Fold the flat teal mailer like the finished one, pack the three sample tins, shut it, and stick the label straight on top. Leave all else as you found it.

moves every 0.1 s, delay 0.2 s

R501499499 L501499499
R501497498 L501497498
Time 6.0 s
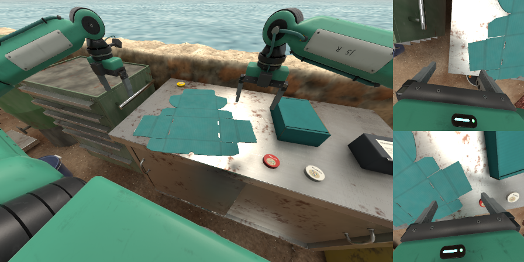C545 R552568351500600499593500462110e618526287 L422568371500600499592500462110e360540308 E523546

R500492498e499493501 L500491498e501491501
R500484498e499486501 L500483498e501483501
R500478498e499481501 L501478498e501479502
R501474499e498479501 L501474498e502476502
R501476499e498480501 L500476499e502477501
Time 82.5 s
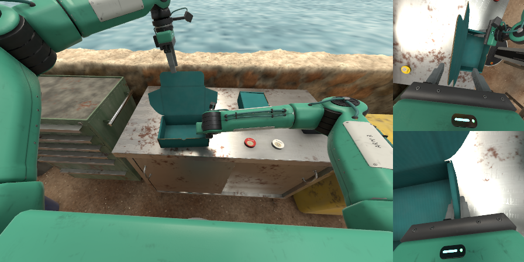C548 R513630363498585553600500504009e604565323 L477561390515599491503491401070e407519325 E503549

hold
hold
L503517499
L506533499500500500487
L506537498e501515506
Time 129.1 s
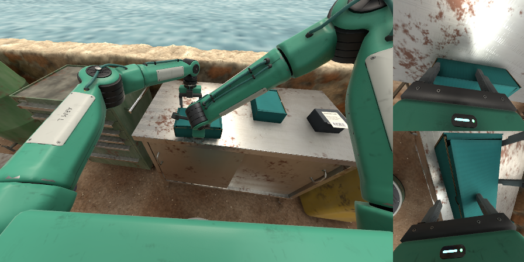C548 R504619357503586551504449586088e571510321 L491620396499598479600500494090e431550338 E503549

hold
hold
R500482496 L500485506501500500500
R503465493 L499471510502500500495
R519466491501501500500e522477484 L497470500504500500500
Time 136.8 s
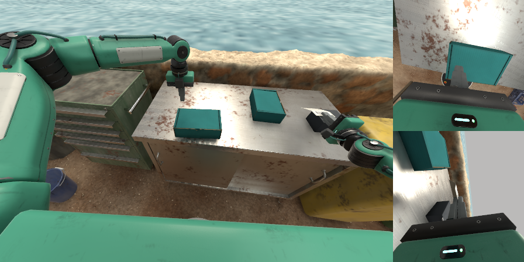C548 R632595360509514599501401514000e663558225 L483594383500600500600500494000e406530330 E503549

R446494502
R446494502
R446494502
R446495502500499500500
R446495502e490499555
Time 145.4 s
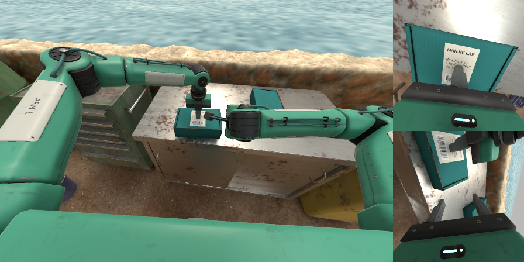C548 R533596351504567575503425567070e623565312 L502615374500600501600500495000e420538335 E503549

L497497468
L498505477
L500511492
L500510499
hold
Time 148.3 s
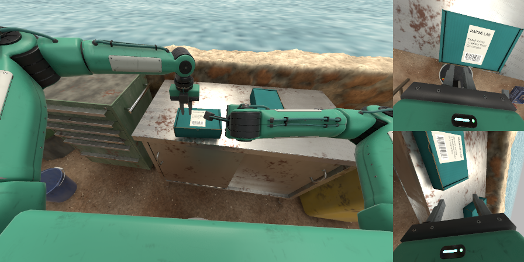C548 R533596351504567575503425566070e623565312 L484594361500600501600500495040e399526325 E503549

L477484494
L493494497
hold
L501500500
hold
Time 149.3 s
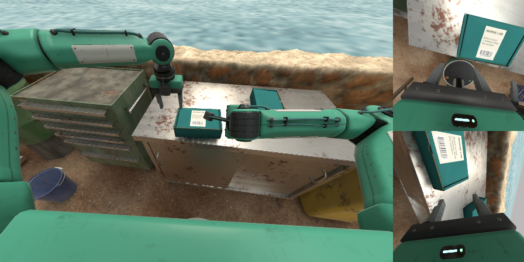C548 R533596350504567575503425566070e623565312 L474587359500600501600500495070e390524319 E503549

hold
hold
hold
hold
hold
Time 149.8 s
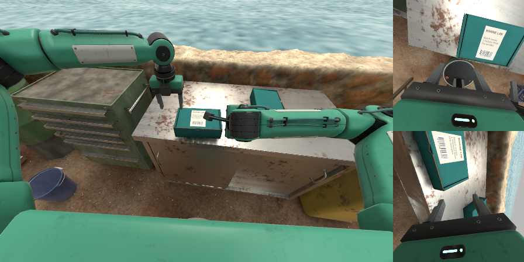C548 R533596350504567575503425566070e623565312 L474587359500600501600500495070e390524319 E503549

hold
hold
hold
hold
hold
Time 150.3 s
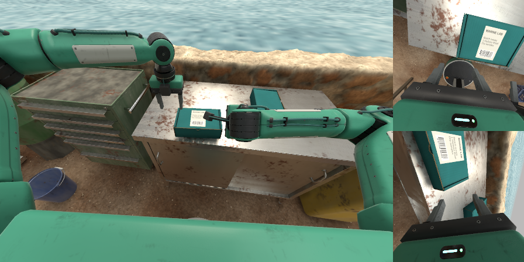C548 R533596350504567575503425566070e623565312 L474587359500600501600500495070e390524319 E503549

done
